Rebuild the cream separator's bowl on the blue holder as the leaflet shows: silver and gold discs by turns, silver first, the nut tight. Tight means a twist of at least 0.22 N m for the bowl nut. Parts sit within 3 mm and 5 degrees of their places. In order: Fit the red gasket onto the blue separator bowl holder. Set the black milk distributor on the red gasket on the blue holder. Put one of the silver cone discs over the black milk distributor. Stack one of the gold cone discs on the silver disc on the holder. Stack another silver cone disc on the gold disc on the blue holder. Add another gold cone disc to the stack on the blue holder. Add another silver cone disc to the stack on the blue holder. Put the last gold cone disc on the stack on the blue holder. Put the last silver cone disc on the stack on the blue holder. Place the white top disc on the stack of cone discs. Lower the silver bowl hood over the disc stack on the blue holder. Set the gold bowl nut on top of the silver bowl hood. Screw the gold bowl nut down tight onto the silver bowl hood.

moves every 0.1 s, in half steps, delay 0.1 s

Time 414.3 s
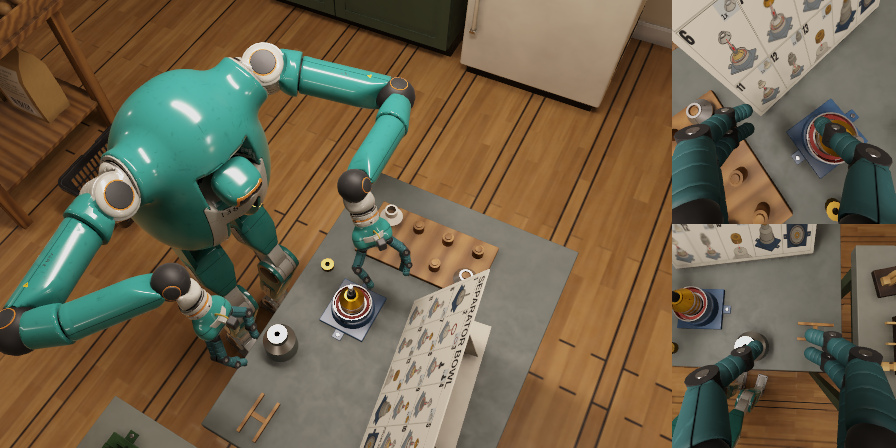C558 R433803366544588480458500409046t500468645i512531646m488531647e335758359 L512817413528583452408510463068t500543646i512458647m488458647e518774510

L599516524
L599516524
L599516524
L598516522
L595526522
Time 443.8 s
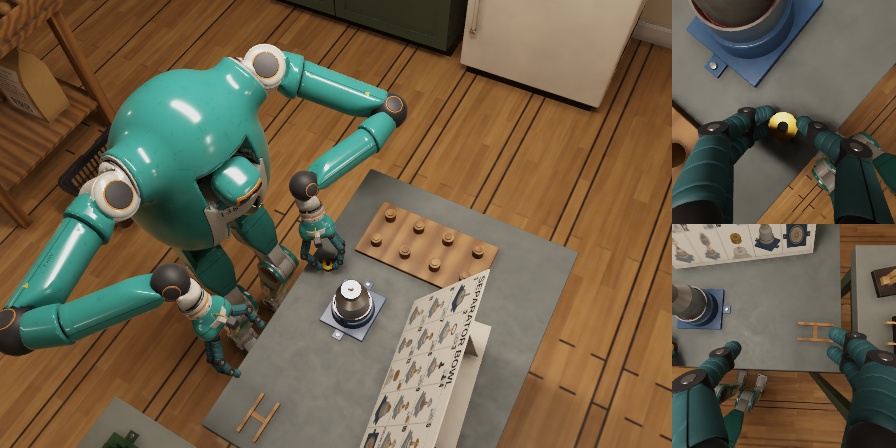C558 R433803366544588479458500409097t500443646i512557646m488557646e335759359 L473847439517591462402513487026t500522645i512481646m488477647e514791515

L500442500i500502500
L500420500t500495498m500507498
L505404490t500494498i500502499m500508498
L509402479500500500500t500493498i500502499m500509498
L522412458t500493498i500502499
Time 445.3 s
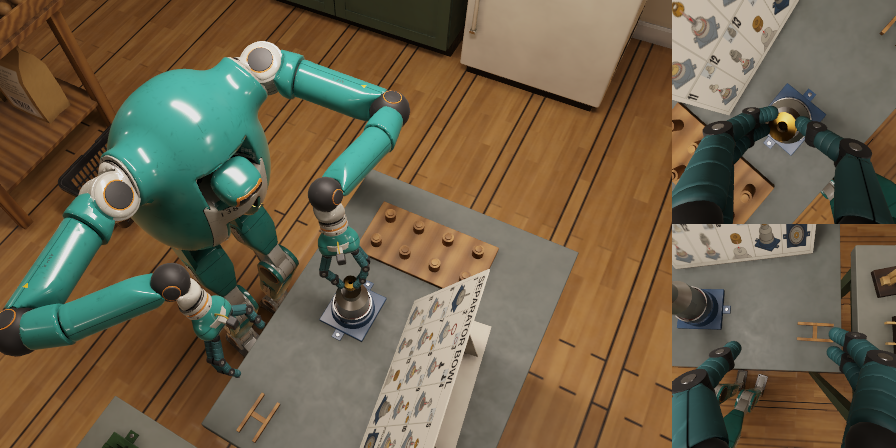C558 R433803366544588479458500409097t500443646i512557646m488557646e335759359 L489813407517591461402513487022t500521645i512486645m488477647e514769494

hold
hold
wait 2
L500504500500500497500
L500510500500500494500
L499512498
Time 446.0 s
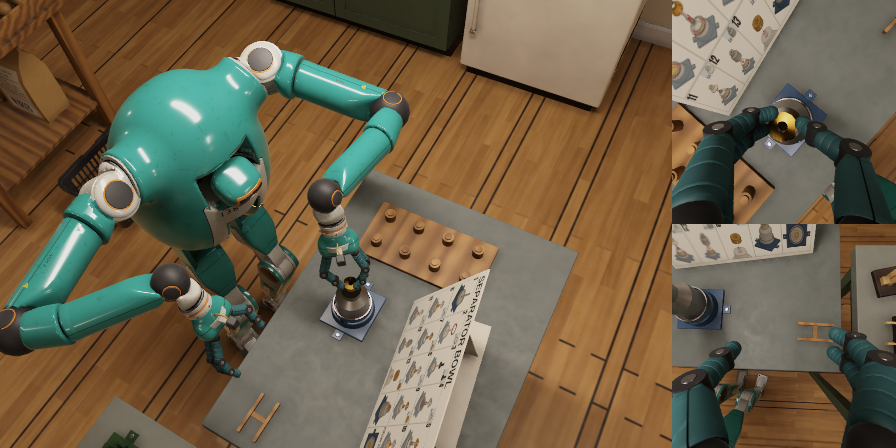C558 R433803366544588479458500409097t500443646i512557646m488557646e335759359 L489814407518590461402514487022t500521645i512486645m488477647e514770494

L498512501502500499500
L500510500
L500510500
hold
hold
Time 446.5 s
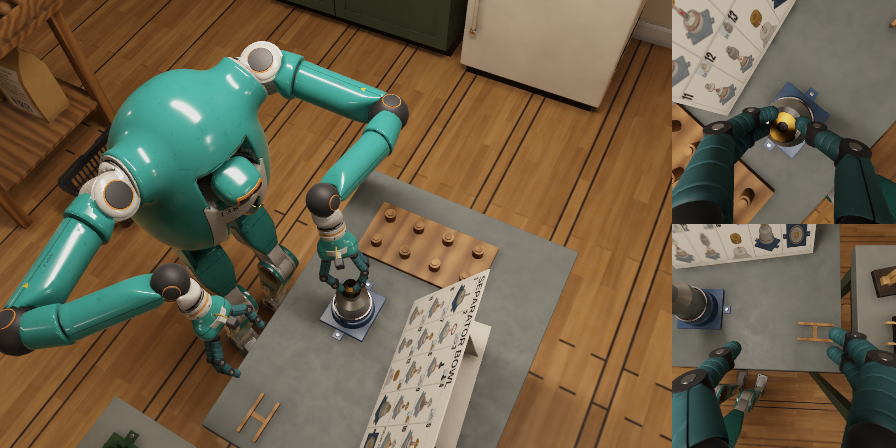C558 R433803366544588479458500409097t500443646i512557646m488557646e335759359 L488817407519590462402515487022t500521645i512486645m488477647e513771494

L500502500504500502500t500495499m500508498
L500502500507500505500t500498500m500503500
L502502499510500505500t500501500i500499500m500499500
L502502499511500504500t500502500i500498500m500498500
L503504500515500505500t500503499i500496500m500497499
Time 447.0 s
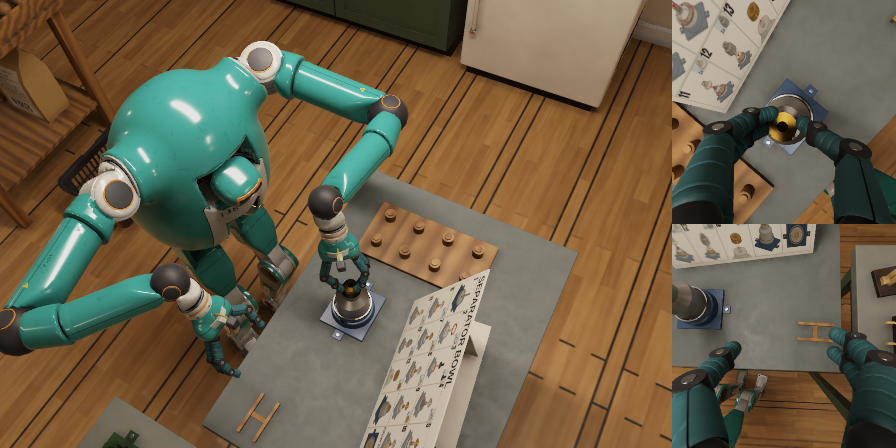C558 R433803366544588479458500409097t500443646i512557646m488557646e335759359 L488817407517593467402513488024t500522645i512486645m488476647e513771492

L503502500521500509500t500504500i500495501m500496500
L500502500522500510500t500508500i500486501m500495500
L499502498522500510500t500508500i500484501
L502502499522500510500t500504501i500484501
L502500499523500509500i500494501
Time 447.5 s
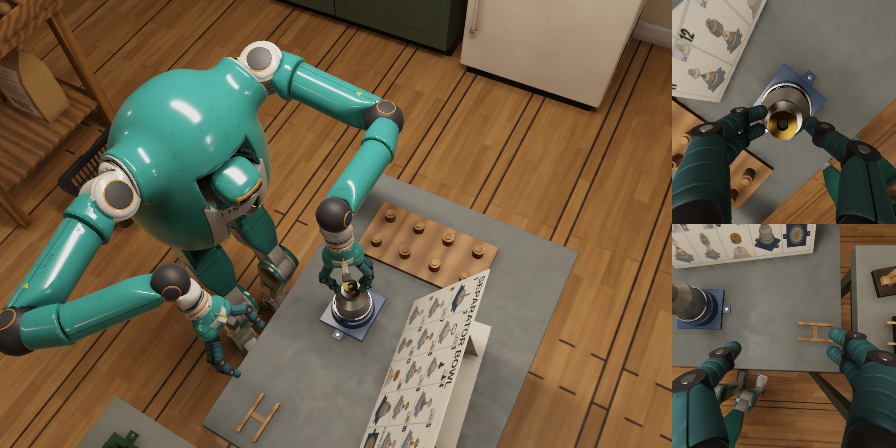C558 R433803366544588479458500409097t500443646i512557646m488557646e335759359 L489818407508598485401507489042t500531645i512472646m488471647e510768486

L502500499525500511500t500499500i500501500
L500500500522498510500
L500500500512484505500i500503500
L500500500504466502500
L502500499500438500500
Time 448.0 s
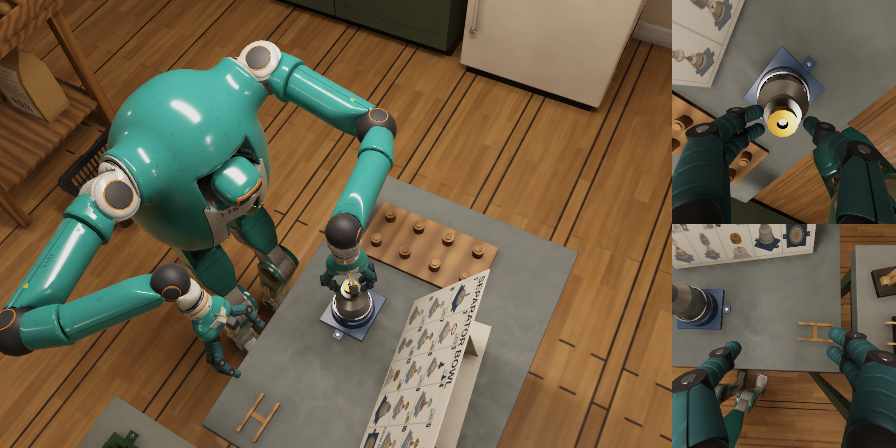C558 R433803365544588479458500409097t500443646i512557646m488557646e335759359 L489818408501600502402501482043t500530645i512470646m488470647e505767479

L502500499499412498500
L502500499499400498500
L500500500500398500500
L502500499500396500500
L502500499502396499500
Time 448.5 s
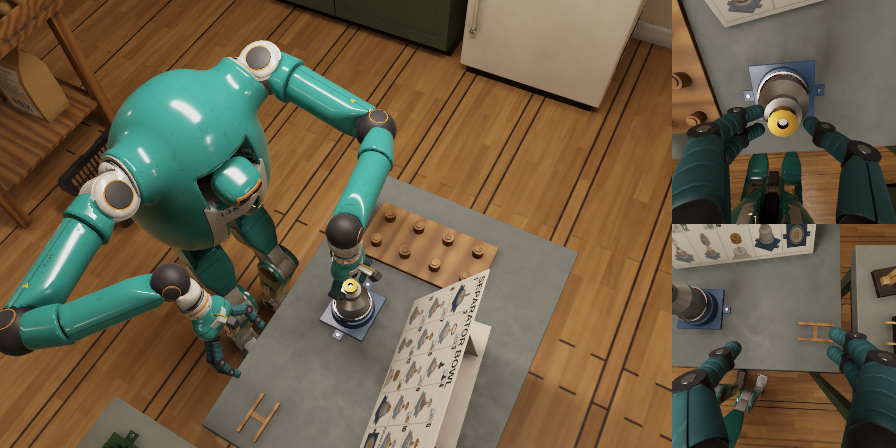C558 R433803366544588479458500409097t500443646i512557646m488557646e335759359 L489818408501600501448501415043t500530645i512470646m488470647e505767479

L502500499502396499500
L500500500499398498500
L501500502499398498500
L501500502500398500500e499514498
L501500502500398500500
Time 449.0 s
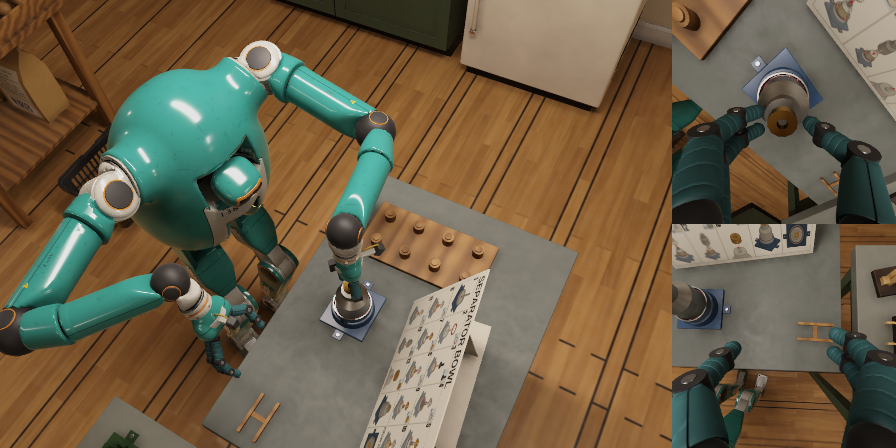C558 R433803366544588479458500409097t500443646i512557646m488557646e335759359 L489817408501600501540501408043t500530645i512470646m488470647e505769478

L500502500500398500500
L502500499502398499500e500494500
L501500502502402499500
L501498502500424500500e503490503
L500500500500452500500
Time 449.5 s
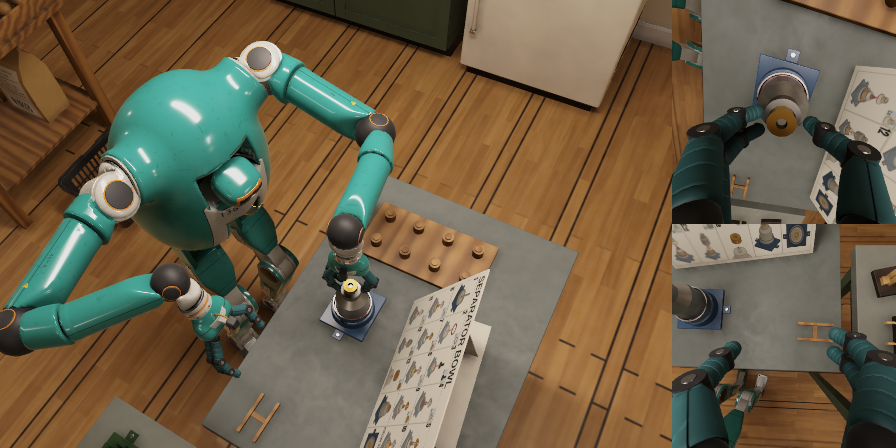C558 R433803366544588479458500409097t500443646i512557646m488557646e335759359 L489818408501600502597500476043t500530645i512470646m488470647e505770478

L500500500500476500500
hold
hold
hold
L500500500500506500500t500496500i500505500m500506499
L500500500500512500500
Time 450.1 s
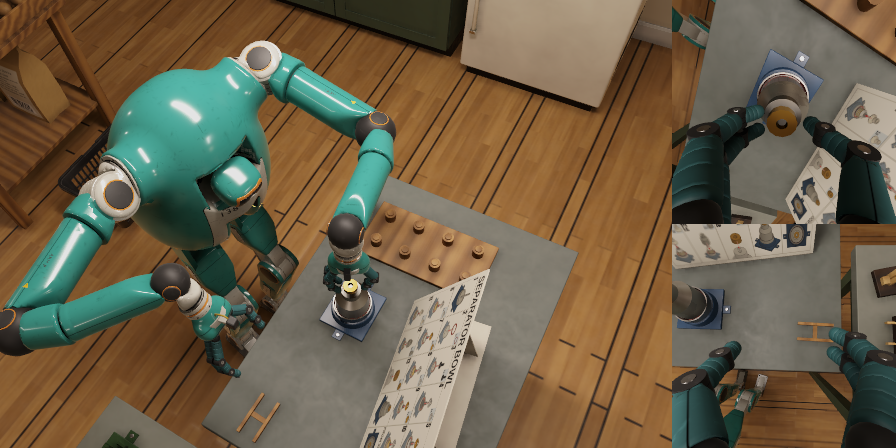C558 R433803366544588479458500409097t500443646i512557646m488557646e335759359 L490818408501600502600500491043t500530645i512471646m488471647e505769479

L500500500500514500500t500496500i500505500m500506500
L497500500500514500500t500496500i500505500m500505500
L497500500500514500500t500496500i500505500m500504500
L500500500500516500500t500496500i500505500m500505500
L500500500500526500500t500496500i500505500m500505500
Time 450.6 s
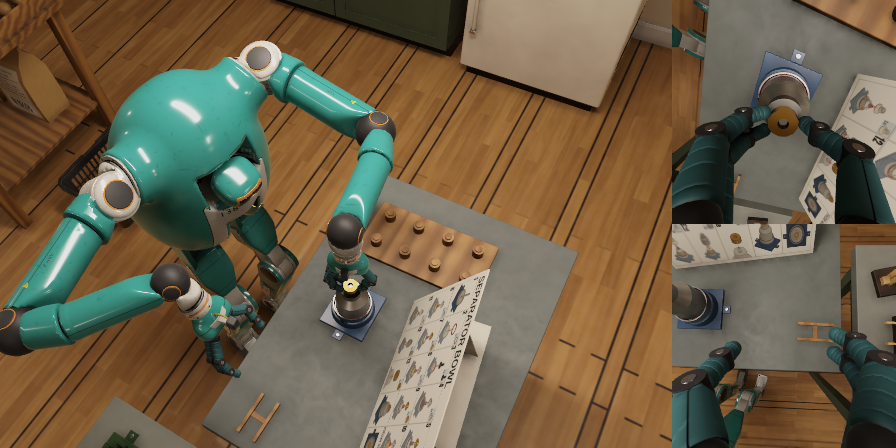C558 R433803366544588479458500409097t500443646i512557646m488557646e335759359 L489818408501600502598500478029t500524645i512478647m488478646e505769479

L500500500500540500500t500499500i500501500m500501500
L502500499500570500500t500495499i500504499m500503499
L502500499500596500500t500490496i500507497m500506497
L500500500500608500500t500487495i500510496m500509496
L500500500500612500500m500509497
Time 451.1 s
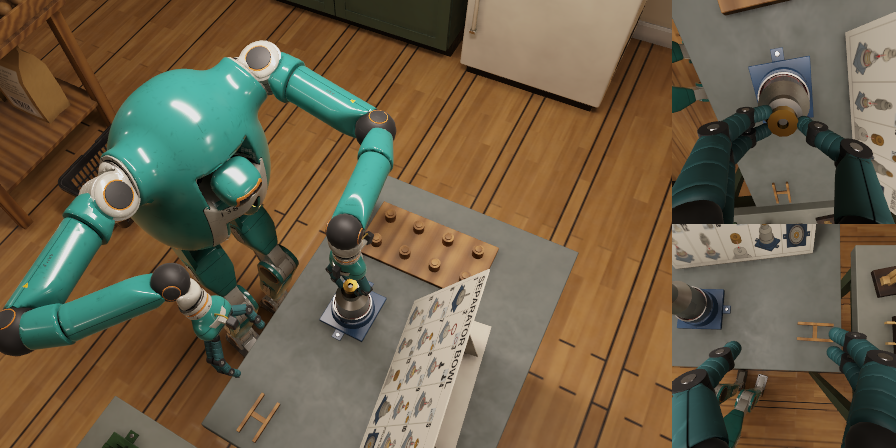C558 R433803366544588479458500409097t500443646i512557646m488557646e335759359 L489818408501600502568501426026t500522645i512479646m488480646e505768478

L499500498500612503500t500488496i500511497m500510497
L500498500500612503500
L500498500500612500500
L497500500500614500500i500510497
L497500500498612501500
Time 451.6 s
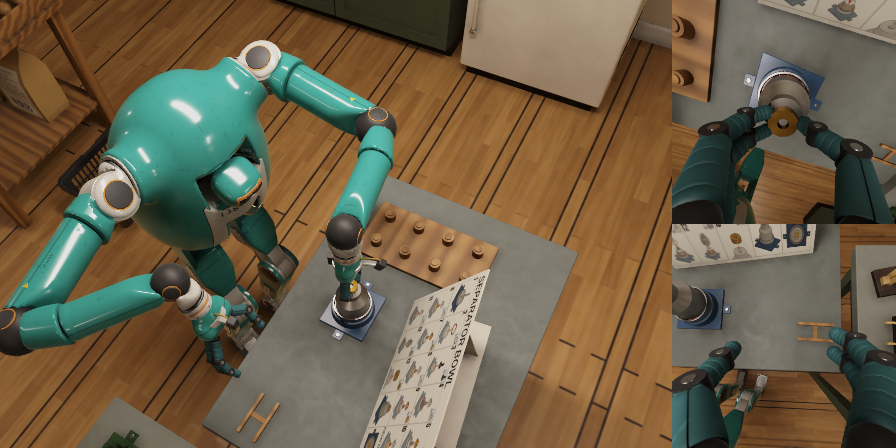C558 R433803366544588479458500409097t500443646i512557646m488557646e335759359 L489818408501600502470502405025t500522645i512480646m488480646e505766478

L498500501500612503500
L498500501501612502500
L498500501500612500500
L498500501498612501500
L498500501500612503500
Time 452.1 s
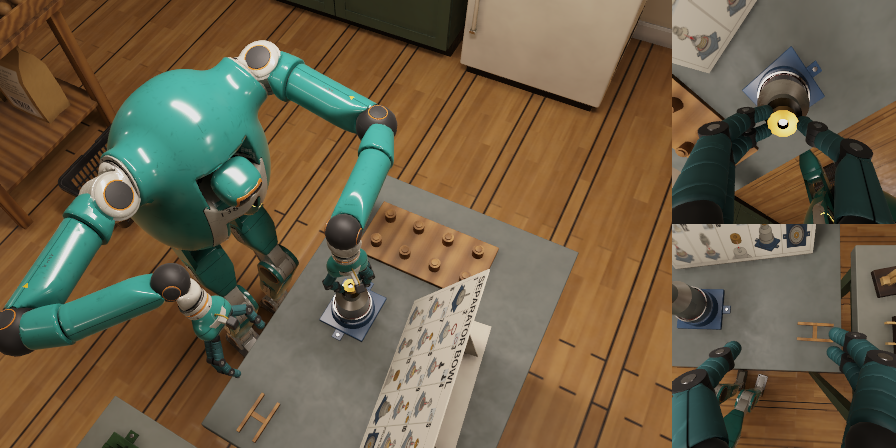C558 R433803365544588479458500409097t500443646i512557646m488557646e335759359 L489818408501600502403501477025t500522645i512480646m488480646e506764479

L498500501501614502500
L498500501500612500500
L498500501498612501500
L501500502501614502500
L501500502501612502500
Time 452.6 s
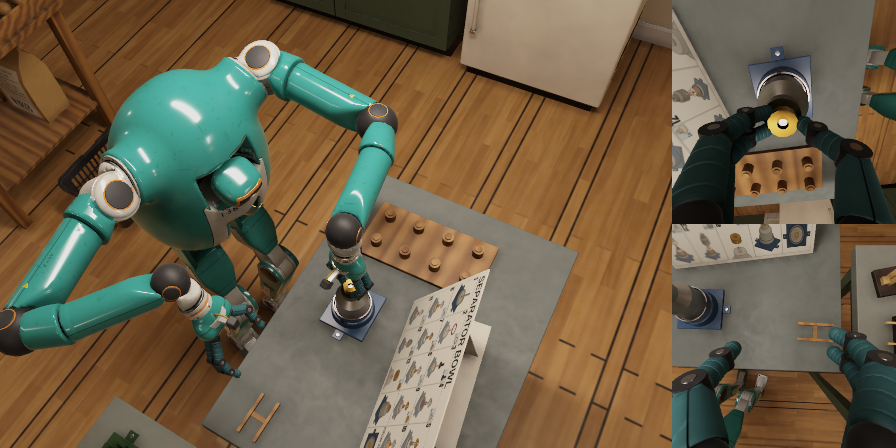C558 R433803366544588479458500409097t500443646i512557646m488557646e335759359 L489818408501600501431500573025t500522645i512480646m488480646e506763479

L500500500501608502500
L501498502500590500500
L500498503500564500500
L498500501500534500500
hold
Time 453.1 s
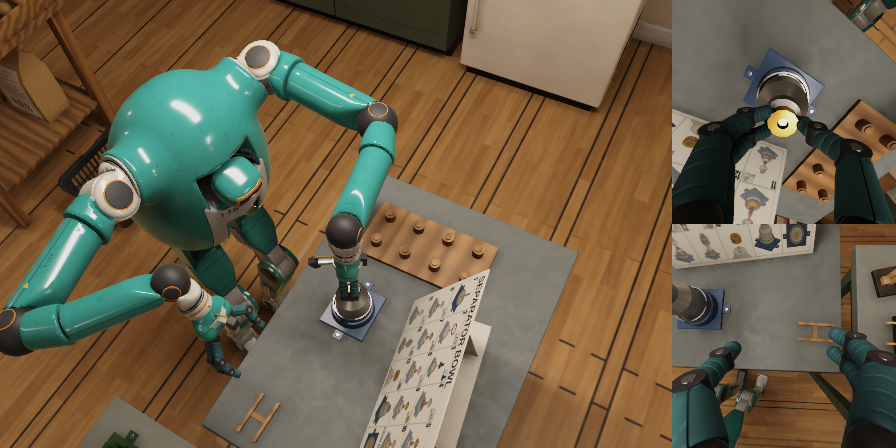C558 R433803365544588480458500409097t500443646i512557646m488557646e335759359 L489818408501600501504499600025t500522645i512480646m488480646e506762479

hold
L500500500500494500500t500491497i500508498m500507498
L498498501500488500500t500497499i500503499m500503499
L498498501500480500500t500501500i500499500m500499500
L500500500500472500500t500502500i500498500m500498500e499508498
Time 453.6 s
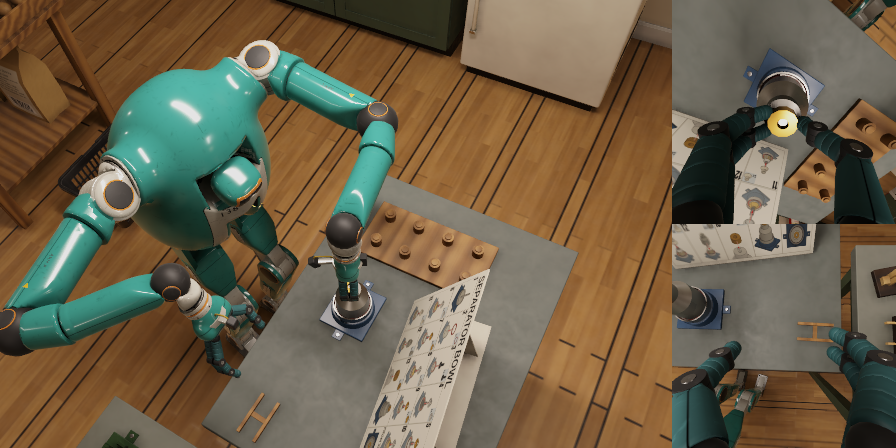C558 R433803366544588479458500409097t500443646i512557646m488557646e335759359 L489818408501600501502499600025t500522645i512480646m488480646e506762479

L500500500500454500500t500503500i500497500m500497500
L500500500500436500500t500504500i500496500m500496500
L500500500500416500500t500505500i500494500m500496500
L500500500502402499500t500503500i500496500
L499500498502396499500m500498500
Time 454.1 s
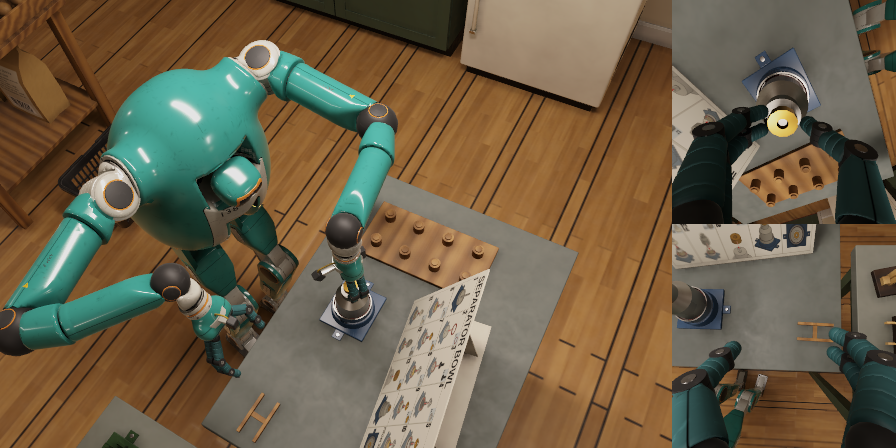C558 R433803366544588479458500409097t500443646i512557646m488557646e335759359 L489818408501600501446499584036t500528645i512474647m488474646e506763479

L499500498500394500500
L499500498499394498500
L500500500499394498500
L499500498500394500500
L500500500500394500500
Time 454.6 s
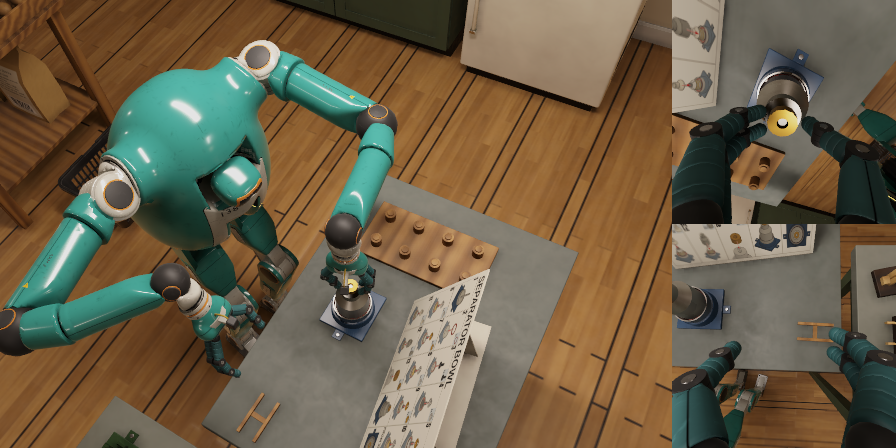C558 R433803366544588479458500409097t500443646i512557646m488557646e335759359 L489818408501600501400501501038t500528645i512473647m488473647e506764479

L499500498502396499500
L502500499502394499500e499510498
L502500499499394498500
L502502499499394498500
L502498499499396498500
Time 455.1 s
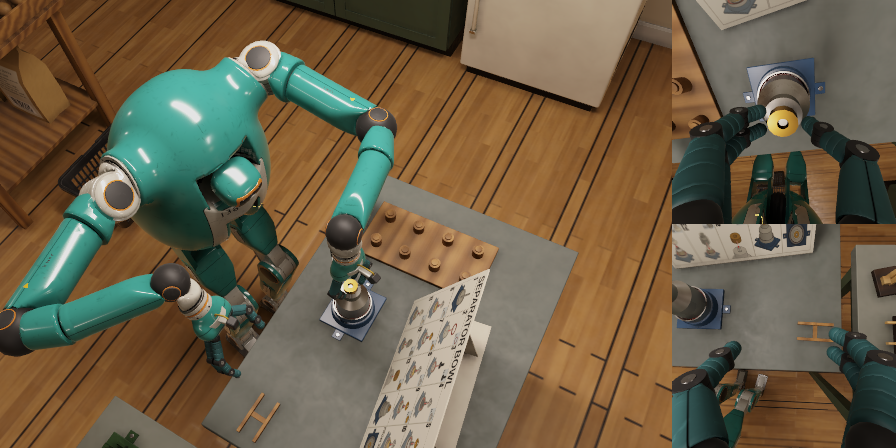C558 R433803366544588480458500409097t500443646i512557646m488557646e335759359 L489818408501600501443502418038t500528645i512473647m488473647e506766479

L500500500502394499500
L500500500502394499500
L502500499500394500500
L503500500500396500500
L503500503500394500500
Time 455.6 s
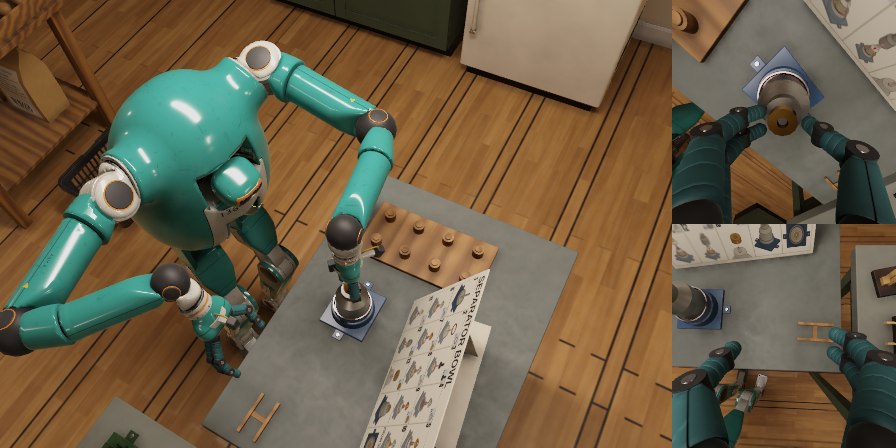C558 R433803366544588479458500409097t500443646i512557646m488557646e335759359 L489818407501600501537501407038t500528645i512473647m488473647e505767478

L501500502500394497500
L501500502502394499500e497512500
L500500500500394500500
L500500500500394500500
L500500503502396499500
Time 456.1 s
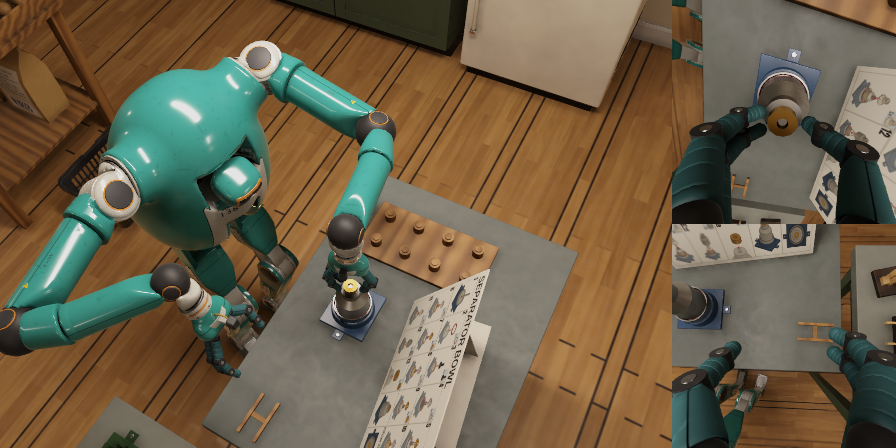C558 R433803366544588479458500409097t500443646i512557646m488557646e335759359 L489818408501600501598500480038t500528645i512473647m488473647e505769479

L500500503502396499500
L498500501499394498500
L500500500499398498500
L500500500500414500500
L500500500500436500500
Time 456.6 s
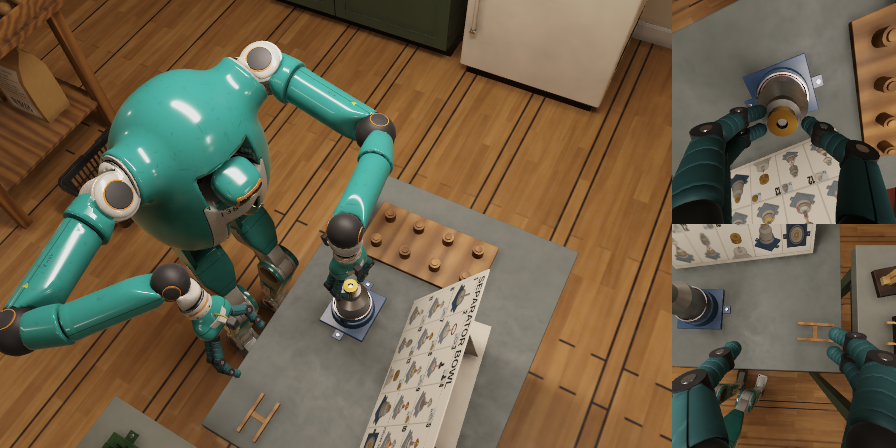C558 R433803366544588479458500409097t500443646i512557646m488557646e335759359 L489818408501600501574498568038t500528645i512473647m488473647e505771479

L500500500500466500500
hold
L500500500500498500500
hold
hold
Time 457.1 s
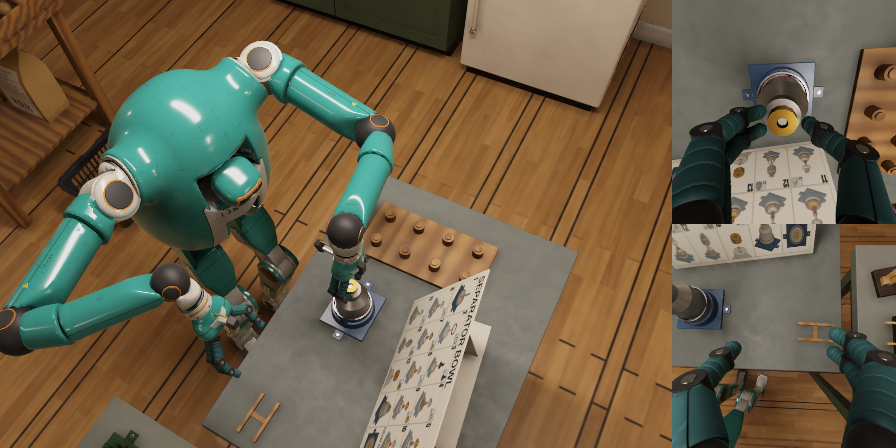C558 R433803366544588479458500409097t500443646i512557646m488557646e335759359 L489818408501600501557498582038t500528645i512473647m488473647e505771479

L500500500500506500500t500497500i500504500m500504500
L500500500500512500500t500496500i500505500m500505500
L500500500500514500500t500496500i500505500
L500498500500514500500t500496500i500505500m500505500
L500498500500514500500t500496500i500505500m500505500
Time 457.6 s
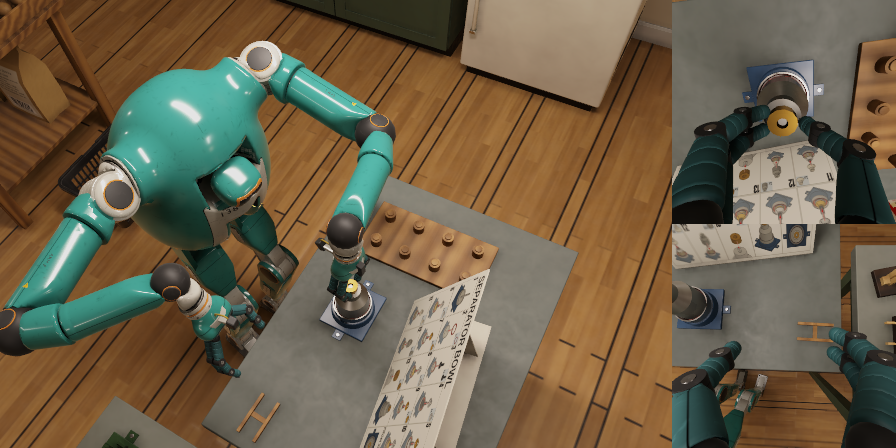C558 R433803366544588479458500409097t500443646i512557646m488557646e335759359 L489818408501600501562498578031t500525645i512477647m488477647e505771479

L500500500500516500500t500496500i500501500m500499500
L500500500500526500500t500498499i500503499m500502499
L500500500500542500500t500493498i500507498m500506498
L502500499500568500500t500488496i500511497m500511497
L502500499500592500500t500492498i500507498m500507498
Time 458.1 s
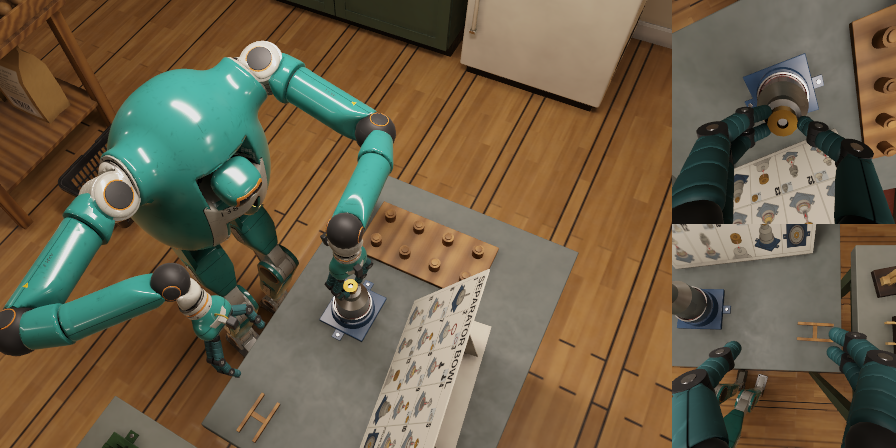C558 R433803366544588479458500409097t500443646i512557646m488557646e335759359 L489818408501600501582499557026t500522645i512479647m488479646e505770479

L502500499500606500500
L502500499501608502500
L499500498501608502500t500492497
L499500498500608500500i500507498m500507498e500500500
L499500498498608501500
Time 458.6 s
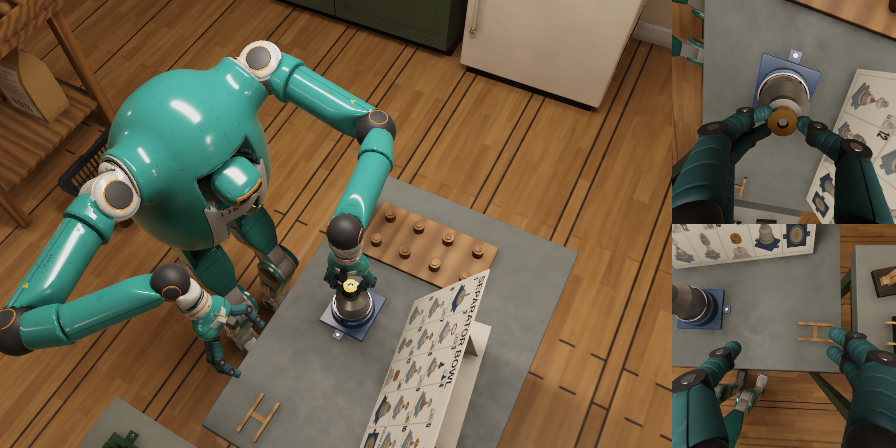C558 R433803366544588479458500409097t500443646i512557646m488557646e335759359 L489818408501600502593500463026t500522645i512479647m488479646e505768478

L499500498498608501500
L499500498500608500500
L499500498500608500500t500491497i500508497
L499500498501608502500m500508498
L498500501501608502500
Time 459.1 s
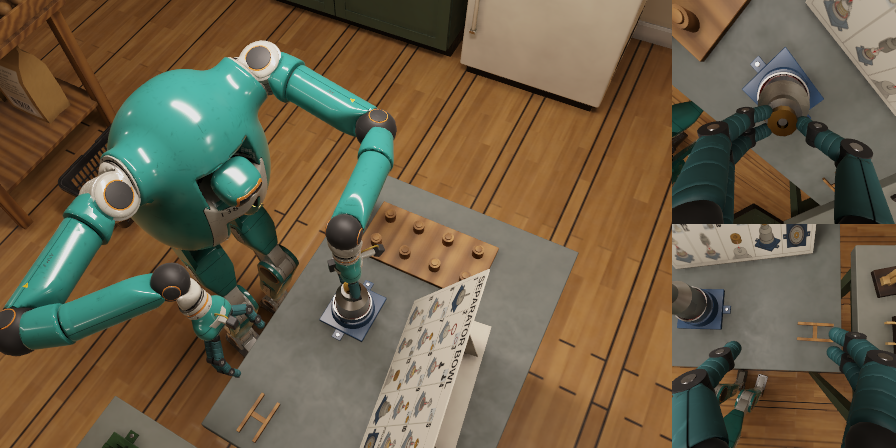C558 R433803366544588479458500409097t500443646i512557646m488557646e335759359 L489818407501600502519501402025t500522645i512479646m488479646e505767478

L498500501498608501500t500489496i500509497m500509497
L498500501498610501500
L498500501500608500500
L498500501501606502500
L498500501501608502500
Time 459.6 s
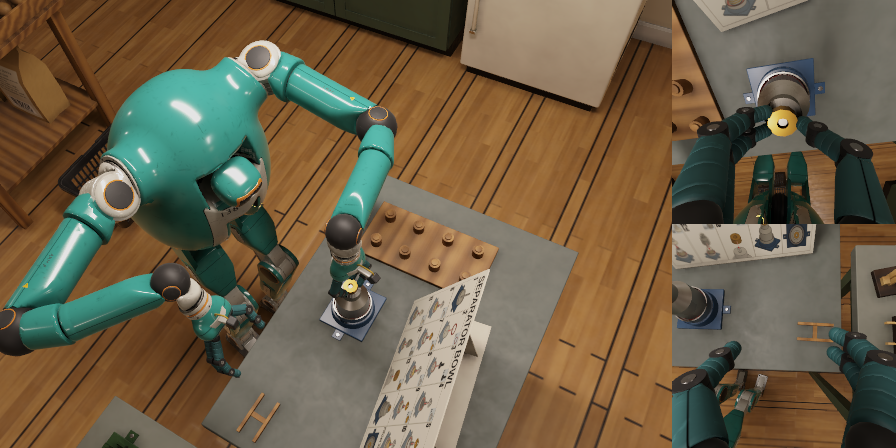C558 R433803366544588479458500409097t500443646i512557646m488557646e335759359 L489818408501600501427502431025t500522645i512480646m488480646e506765479

L498500501500608500500
L498500501500608500500
L498500501500608503500
L501500502500608503500
L501500502500608500500
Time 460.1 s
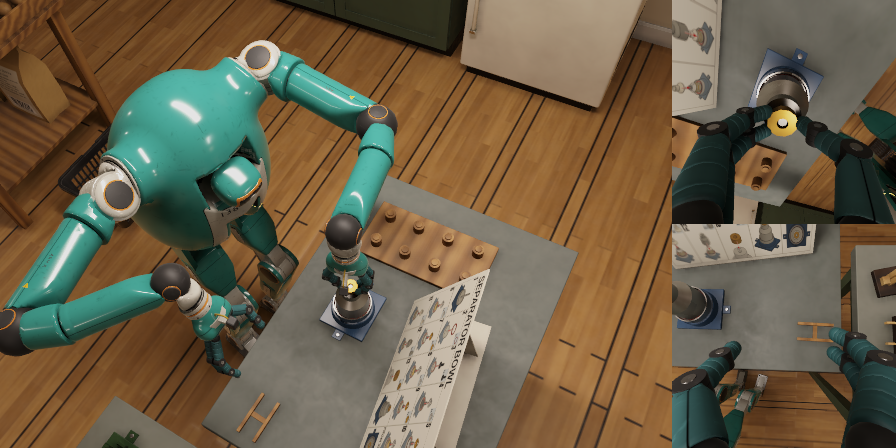C558 R433803366544588479458500409097t500443646i512557646m488557646e335759359 L489818408501600502403500524025t500522645i512480646m488480646e506764479

L501500502500608500500
L501500502501608502500
L501500502501608502500
L501500502500604500500
L500500500498586501500
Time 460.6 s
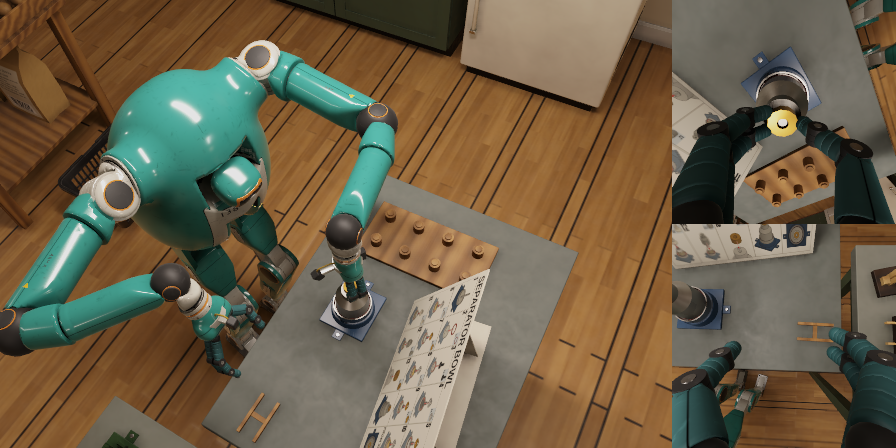C558 R433803366544588479458500409097t500443646i512557646m488557646e335759359 L489818408501600502468499595025t500522645i512480646m488480646e506763479

L500500500501564502500
L500500500501536502500
L500500500500512500500
hold
hold
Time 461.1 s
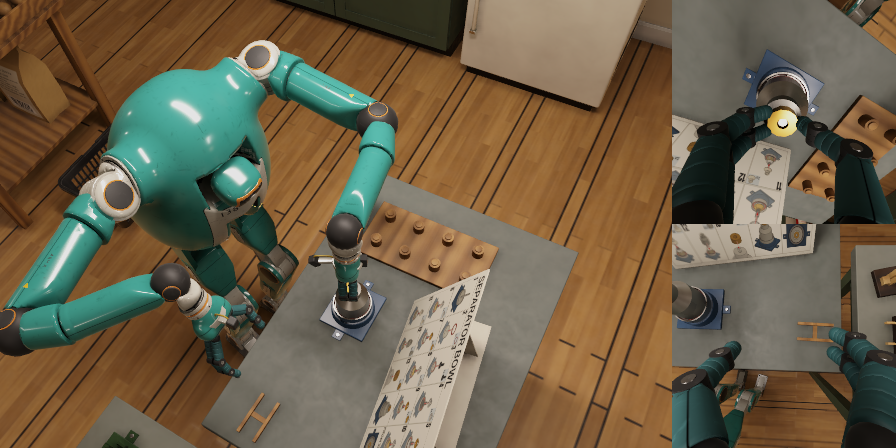C558 R433803366544588479458500409097t500443646i512557646m488557646e335759359 L489818408501600502507498600025t500522645i512480646m488480646e506762479

L500500500500494500500t500495498i500504499m500504499
L500500500500488500500t500501500i500501500m500501500
L500500500500480500500t500501500i500498500m500499500
L500500500500472500500t500502500i500497500m500497500
L500500500500454500500t500503500i500496500m500496500
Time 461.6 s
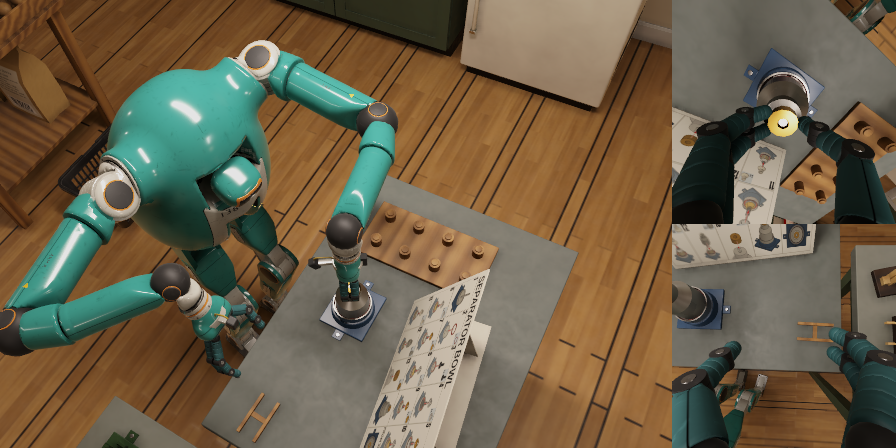C558 R433803366544588479458500409097t500443646i512557646m488557646e335759359 L489818408501600501496499600028t500524645i512478646m488478646e506762479

L500500500500436500500t500503500i500496500
L498500501502416499500m500497500e499510498
L497500500502402499500t500502500i500497500
L499500498499396498500m500498500
L499498498499394498500
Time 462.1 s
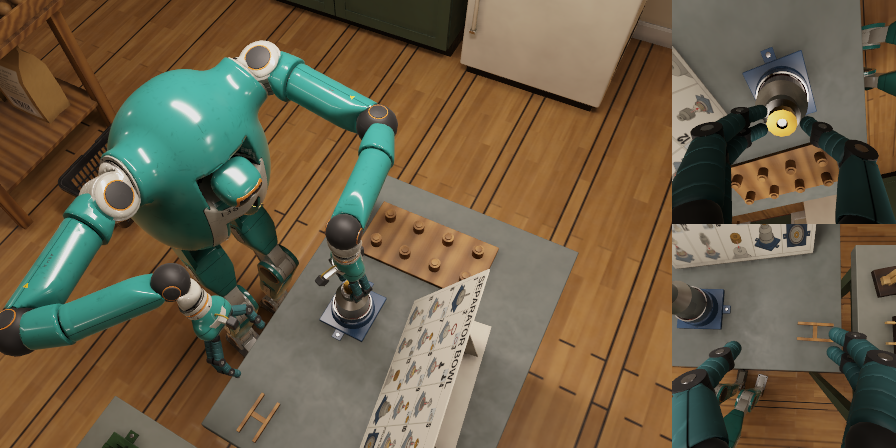C558 R433803366544588480458500409097t500443646i512557646m488557646e335759359 L489818408501600502431499572036t500527645i512474647m488474646e506764479

L500500500500394500500
L499500498500394500500t500501500
L500500497500394500500
L500500497502394499500
L500502500502394499500
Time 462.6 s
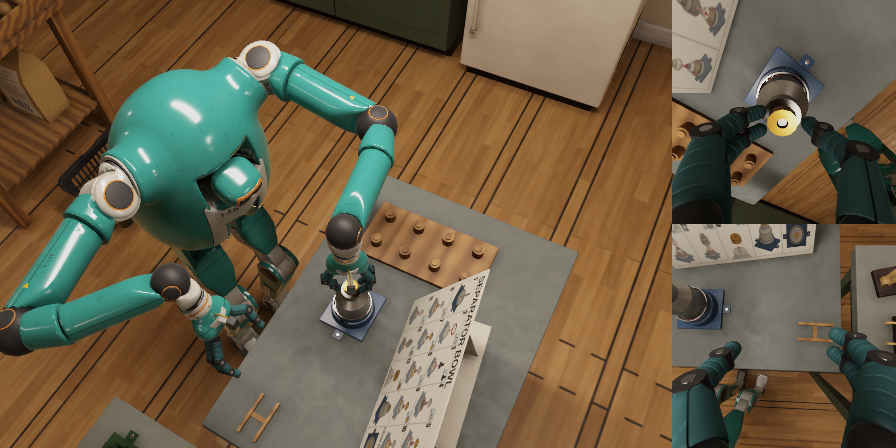C558 R433803366544588479458500409097t500443646i512557646m488557646e335759359 L489818408500600501402501482038t500528645i512473647m488473646e506764479

L500500500500394497500
L502500499499394498500
L502500499499394498500
L500500500500394500500
L500500500500394500500e497512500
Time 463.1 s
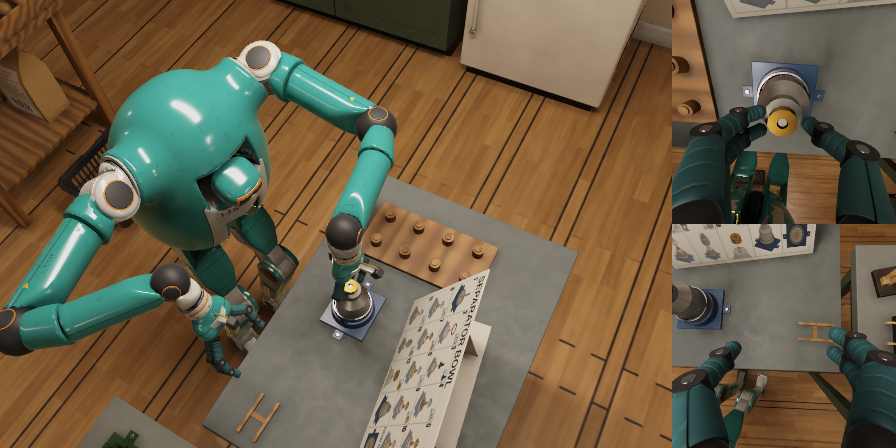C558 R433803366544588479458500409097t500443646i512557646m488557646e335759359 L489818407501600501461502408039t500528645i512473647m488473646e506765479

L502500499502396499500
L503500500502394499500
L501500502499394498500
L501500502499394498500
L501500502500394500500
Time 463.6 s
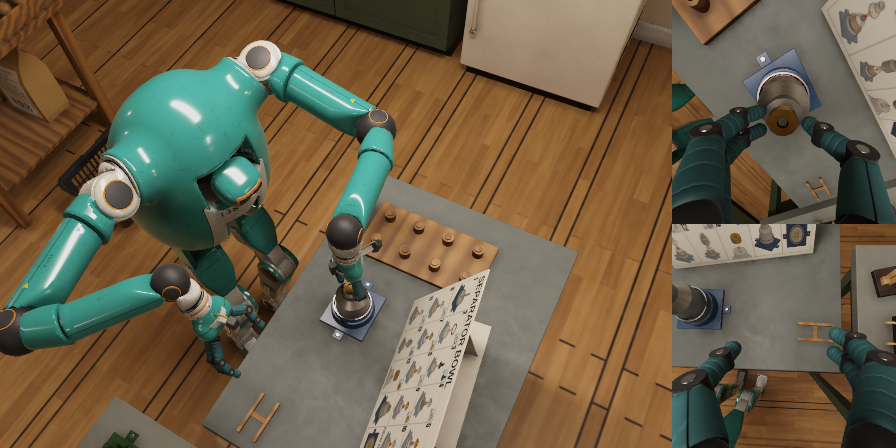C558 R433803366544588480458500409097t500443646i512557646m488557646e335759359 L489818408501600501555500416039t500528645i512473647m488473646e505767479

L501500502500394500500
L500500500502394499500
L500500500502396499500
L500500500500394500500
L501500502499394498500e500516500
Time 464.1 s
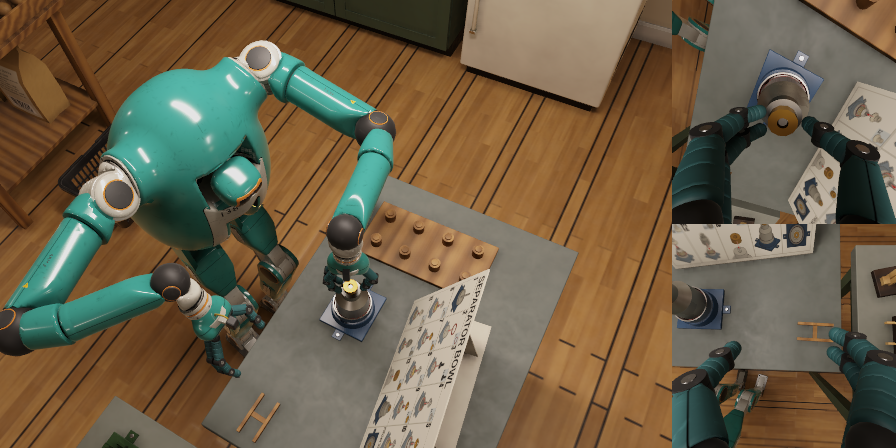C558 R433803366544588479458500409097t500443646i512557646m488557646e335759359 L489818408501600502599499489039t500528645i512473647m488473646e505769478

L500500503500394500500
L498502501500398500500
L500498500502416499500
L498500501502438499500
L500500500500464500500
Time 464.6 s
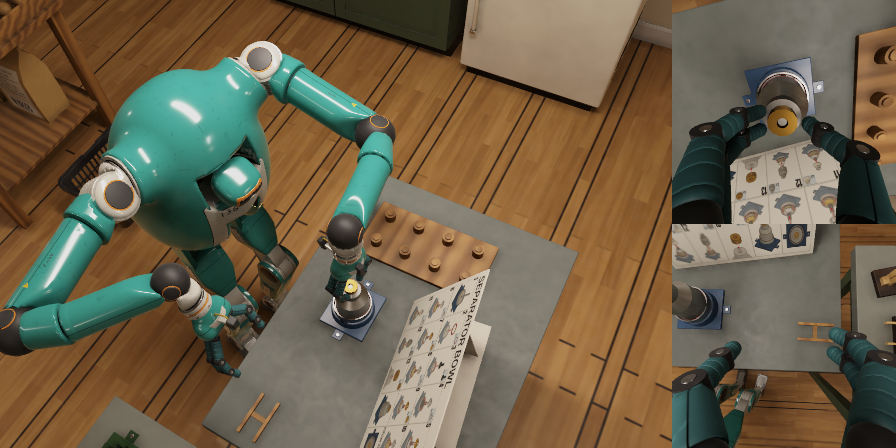C558 R433802366544588479458500409097t500443646i512557646m488557646e335759359 L489818408501600502565498576039t500529645i512473647m488473646e505772478

hold
hold
hold
L500500500500506500500t500496500i500505500m500505500
L500500500500512500500
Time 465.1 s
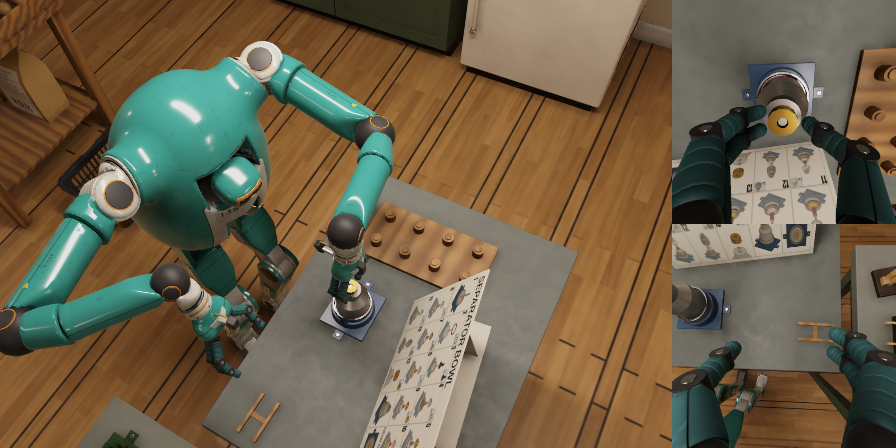C558 R433803366544588479458500409097t500443646i512557646m488557646e335759359 L489818408501600502557498582039t500528645i512473647m488473646e505772478

L500500500500514500500i500505500
L500500500500514500500t500496500i500505500m500505500
L500500500500514500500i500505500m500505500
L500500500500516500500t500496500i500502500
L500500500500526500500t500499500m500501500
